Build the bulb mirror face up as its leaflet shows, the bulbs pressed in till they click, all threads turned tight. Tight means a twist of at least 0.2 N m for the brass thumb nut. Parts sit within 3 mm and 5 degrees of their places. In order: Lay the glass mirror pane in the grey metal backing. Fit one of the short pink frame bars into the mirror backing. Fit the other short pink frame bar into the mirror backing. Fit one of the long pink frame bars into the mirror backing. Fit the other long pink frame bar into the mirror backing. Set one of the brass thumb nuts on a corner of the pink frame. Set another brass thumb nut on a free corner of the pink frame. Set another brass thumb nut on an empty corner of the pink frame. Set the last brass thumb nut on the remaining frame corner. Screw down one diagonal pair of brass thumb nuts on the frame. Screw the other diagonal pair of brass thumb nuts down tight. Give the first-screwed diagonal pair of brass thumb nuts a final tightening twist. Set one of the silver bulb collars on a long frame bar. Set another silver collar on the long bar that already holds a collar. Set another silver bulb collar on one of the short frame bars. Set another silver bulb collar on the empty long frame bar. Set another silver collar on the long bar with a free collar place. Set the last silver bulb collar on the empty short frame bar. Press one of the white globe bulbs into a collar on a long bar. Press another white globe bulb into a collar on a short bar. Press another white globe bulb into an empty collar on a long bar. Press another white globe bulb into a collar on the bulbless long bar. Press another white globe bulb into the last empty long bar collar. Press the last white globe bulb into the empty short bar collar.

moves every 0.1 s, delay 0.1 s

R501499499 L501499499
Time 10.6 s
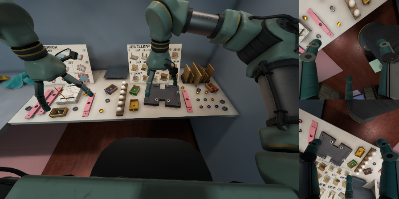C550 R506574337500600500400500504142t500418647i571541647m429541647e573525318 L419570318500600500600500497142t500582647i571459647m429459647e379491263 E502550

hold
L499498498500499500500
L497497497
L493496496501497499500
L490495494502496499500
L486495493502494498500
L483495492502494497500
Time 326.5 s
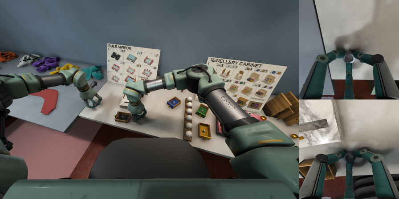C550 R479640332500600500565500424027t500480646i519511646m482511646e545560325 L401640358500600500596500526027t500521646i519489646m481489646e377552298 E500550

hold
hold
R501484499 L501484499
R501468499 L501468499
R500447500 L501447499
R501435499 L501434498e497465494
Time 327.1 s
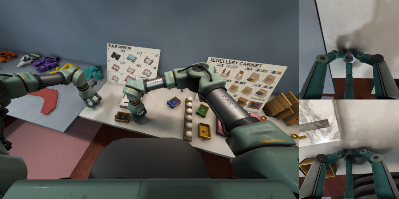C550 R479637332500600500565500424027t500480646i519511646m482511646e546557325 L401637358500600500596500526027t500521646i519489646m481489646e377550297 E500550

R501427498 L501426498e499460494
R501424498 L502424498
R501424498 L502423499
R501427499 L502427499
R501447499 L501446499
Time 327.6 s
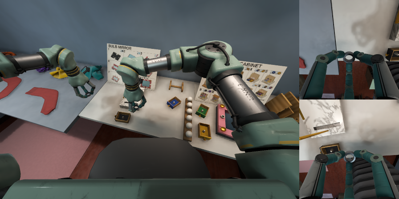C550 R478607332500600500565500424027t500480646i519511646m482511646e548535324 L401607358500600500596500526027t500521646i519489646m481489646e375532293 E500550

R501470499
hold
hold
hold
hold
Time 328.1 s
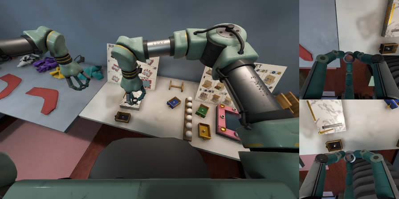C550 R478597332500600500565500424027t500480646i519511646m482511646e548530323 L401597358500600500596500526027t500521646i519489646m481489646e376529292 E500550

R501498498 B500496496
B501485482
B502470463
L508496500 B502457447
B501449438
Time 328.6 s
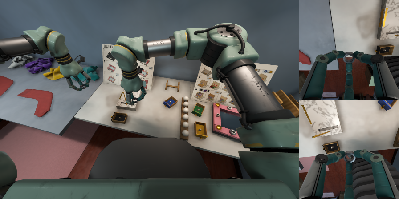C550 R480597332501600500565499424027t500480646i519511646m482511646e552530324 L403598358501600500596499527027t500521646i519489646m481489646e380529293 E500550

B501448436
B501453443
B502465458
B501482477
B502490486
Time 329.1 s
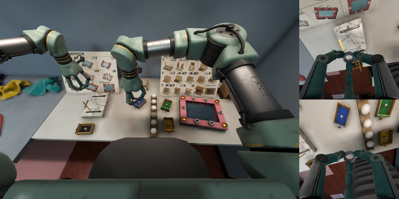C550 R477597331499600500565500424027t500480646i519511646m482511646e544529322 L400596357499600500596501526027t500521646i519489646m481489646e372528291 E500550

B505484478
B510470461
B513458445
B515450437
B515450437
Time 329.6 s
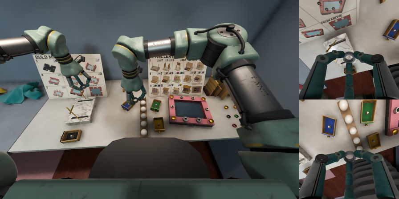C550 R481597332501600500565499424027t500480646i519511646m482511646e554530324 L404598359501600500596499527027t500521646i519489646m481489646e381529294 E500550

B514457447
B510471462
Ri493495496m507496497 B504486482
hold
hold
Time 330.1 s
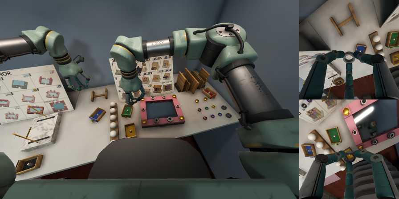C550 R477597331499600500565500424027t500480646i519511646m482511646e544529322 L400596357499600500596501526027t500521646i519489646m481489646e372529290 E500550

hold
hold
hold
hold
hold
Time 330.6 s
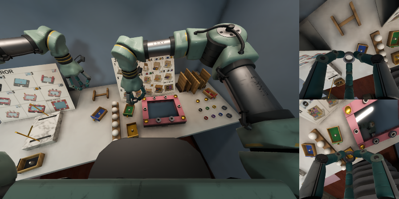C550 R479597332500600500565500424027t500480647i519511645m482511646e548530323 L402597358499600500596501526027t500521646i519489646m481489646e376529292 E500550

hold
hold
Li493505497m507505497
hold
hold
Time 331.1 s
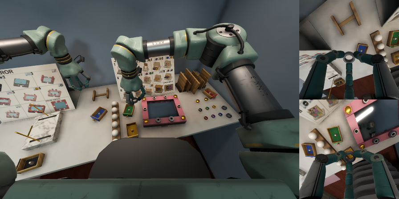C550 R478597332500600500565500424027t500480647i519511645m482511646e548530323 L402597358500600500596500526027t500521646i519490646m481489646e376529292 E500550

R525499499 L523501494
R547499498 L545503490
R568498499i493496497 L564505486
R576499499 L572505485
R577499499 L573506485
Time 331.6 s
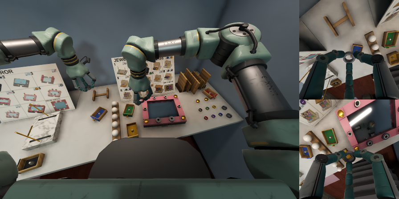C550 R493597332500600500565500424027t500480647i519511645m482511646e566529322 L415598355499600500596501526027t500521646i519490646m481489646e380528296 E500550

R575499499 L572507485
R574499498 L571507485
R574499498 L571507484500501499500
R575499498 L571506484
R572499498 L572507484
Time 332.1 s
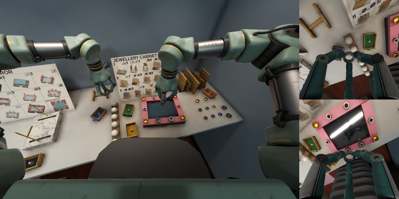C550 R522597332500600500565500424027t500480647i519511645m482511646e593528313 L443602349499600500597501526027t500521646i519490646m481489646e391529307 E500550

R553499498 L572507485
L572507485
R510499499 L570508485
L568511485
L565518486
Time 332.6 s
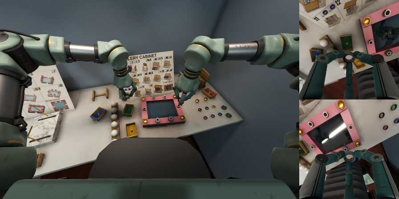C550 R538597331500600500565500424027t500480647i519511645m482511646e603529306 L471605344499600500597501526027t500521646i519490646m481489646e410531318 E500550

L559525487
L542529490
L523528494
L507519497
hold
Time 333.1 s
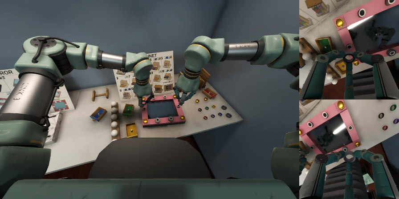C550 R538597331500600500565500424027t500480647i519511645m482511646e603529306 L489614340499600500597501525027t500521646i519490646m481489646e423537323 E500550

hold
Rt500507497i493497498
hold
L500499499i492503497
hold
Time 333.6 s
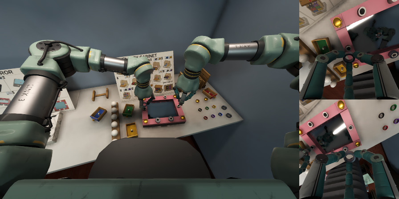C550 R538597331500600500565500424027t500480646i519511646m482511646e603529306 L490617340500600500597500526027t500521646i519490646m481489646e424539323 E500550

hold
R498498499 L498499499
hold
hold
hold
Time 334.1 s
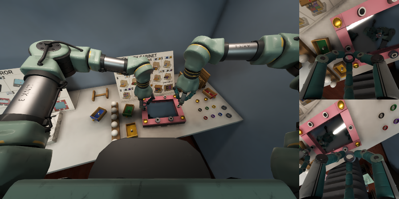C550 R538597331500600500565500424027t500480646i519511646m482511646e603529306 L490617340500600500597500526027t500521646i518489646m481490646e424539323 E500550

R499499499
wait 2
L499513501
L499526502
L499533501
L500529500i493505497
L500522500
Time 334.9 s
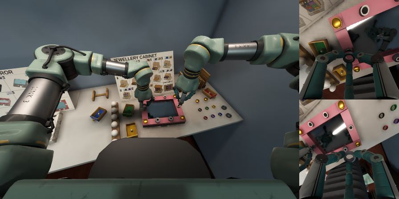C550 R538597332500600500565500424027t500480646i519511646m482511646e603529306 L489623341500600500597500526027t500521646i518489646m481490646e424544324 E500550

Rt500506498i493495497 L500518499500500499500
L499511499
hold
hold
hold
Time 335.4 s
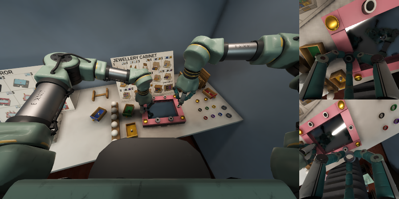C550 R538597331500600500565500424027t500480646i520511646m482511646e603529306 L490630341500600500597500525027t500521646i519490646m481490646e424549324 E500550

Lt500495498i495503498m506504498
Lt500498499i498501499m502501499
Lt500501500i501500500m499500500
Lt500502500i502499500m498499500
Lt500503500i503498500m497498500
Lt500504500i504498500m496498500
Lt500506500i506496500m494496500
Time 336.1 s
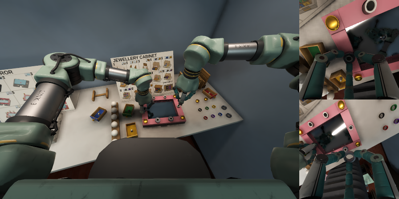C550 R538597332500600500565500424027t500480646i520511646m482511646e603529306 L489630341500600500597500526032t500524646i521489646m479489646e424549324 E500550

Li506496500m494496500
Li506496500m494496500
Li504497501m496497501
hold
Li502498501
Li501499501
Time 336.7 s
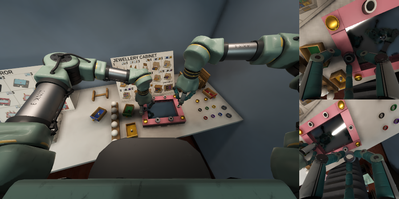C550 R538597332500600500565500424027t500480646i520511646m482511646e603529306 L489630341501600500597500525047t500529646i528484647m472484647e424549324 E500550

Lm500499501
Li500499501
Lm501500500
Li499500500
R495501508 L499492499m501500500
R489506526 L499478499m501501500
R483512543 L489466499i499501500m502501500
R480515553 L471463499i499501500
R479517556 L463471499
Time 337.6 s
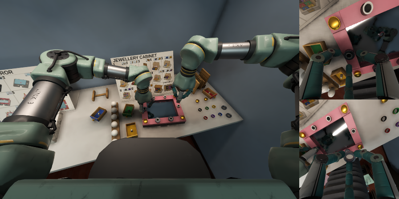C550 R534599340500600499565500424027t500480646i520511646m482511646e596531311 L488624341500600500597499525045t500530646i527484647m473484647e421543323 E500550

R478518556501501500500i492496496 L470483498
R479523553
R481529550 L495497499
R487533539
R492532524
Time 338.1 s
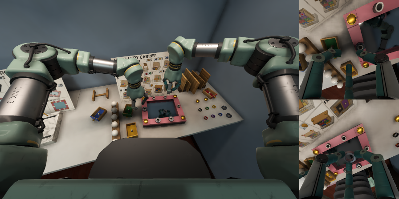C550 R528607360500600499564499423027t500480647i519511645m482511646e583536318 L480618341501600500597499525044t500530646i526485647m474485647e415540321 E500550

R497525509
R499514501
hold
hold
hold
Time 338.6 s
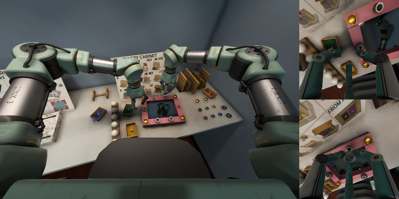C550 R525617366500600500564500423027t500480647i519511645m482511646e578543321 L480618341501600500597499526044t500530646i526485647m474485647e414540321 E500550

R500499499 L500499499
R500501499
R499513498
R498526498
R498531498i493496497
R499529498
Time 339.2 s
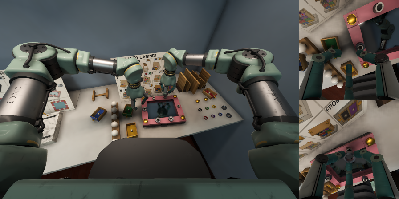C550 R525622366500600500564500423027t500480647i519511645m482511646e578545321 L480618341501600500597499526044t500530646i526485647m474485647e414540321 E500550

R500522499
R500518498
R500511499
hold
hold
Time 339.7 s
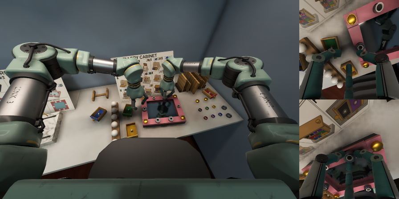C550 R525630366500600500564500423026t500480646i519511645m482511646e577551322 L480618341501600500597499525044t500530646i526485647m474485647e414540321 E500550

hold
Rt500503499i496498499m504498499
Rt500499500i500499500m500499500
Rt500498500i501501500m499501500
Rt500497500i502501500m497501500
Rt500496500i503502500m496502500
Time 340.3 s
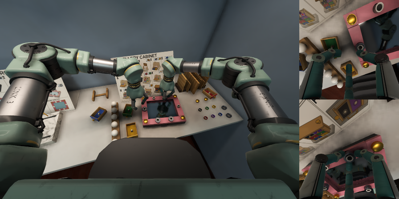C550 R525630366500600500564500423029t500479646i521512646m481512646e577551322 L480618341501600500597499526044t500530646i526485647m474485647e414540321 E500550

R500499498500500499500t500491500i506503500m494503500
Rt500490500m493504500
Rt500495500i506503501m496502500
Ri505503501m499501500
Ri505503501
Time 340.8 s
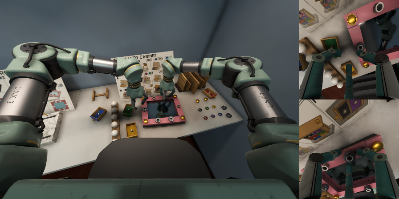C550 R525631366501600500564500423045t500469646i526515646m474515646e576551322 L480618341501600500597499526044t500530646i526485647m474485647e415540321 E500550

R500499499
Ri503502501
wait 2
R500484499
R504470498500499500500t500499500i499499500m499500500
R520462493500493501500i498499500
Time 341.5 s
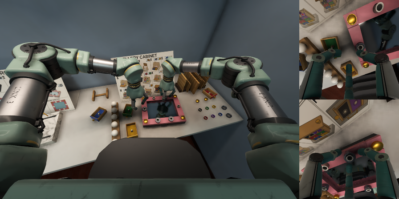C550 R525630366501600500564499423047t500470646i530517647m474515646e576551322 L480618341501600500597499526044t500530646i526485647m474485647e415540321 E500550

R540466487500487500500i497498499
R558477482500482500500i498499500
R568487479500480500500
R572494478499479500500
R572498478499479500500
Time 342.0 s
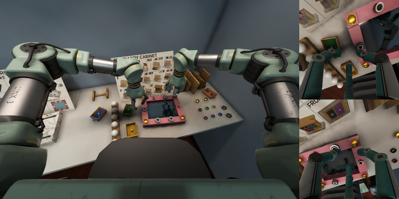C550 R540619362500600501576500435047t500469646i527516647m473515646e591542316 L480618341501600500597499526044t500530646i526485647m474485647e414540321 E500550

R572498479499479500500
R571499478500480500500
R572498478500480500500
R572498478500480500500
R572498478500479499500
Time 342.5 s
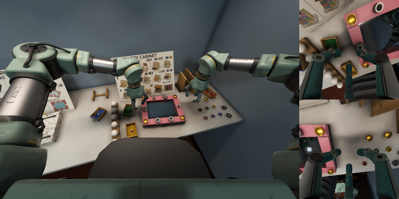C550 R572618353500600500592500462046t500469646i527516647m473515646e616540297 L480618341501600500597499526044t500530646i526485647m474485647e414540321 E500550

R571498479500479499500
R571499478500479499500
R571499479499479500500
R571500478499479500500
R571502479500479500500
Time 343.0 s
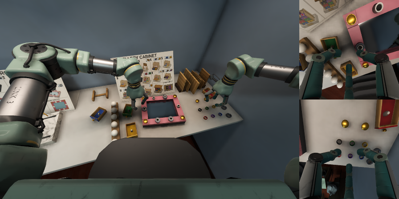C550 R598618345500600500599500487046t500469646i527516647m473515646e627540283 L479618341501600500597500526044t500530646i526485647m474485647e414540321 E500550

R568510479500479499500
R562518481500480499500
R543524486500485499500
R523525492
R507518497
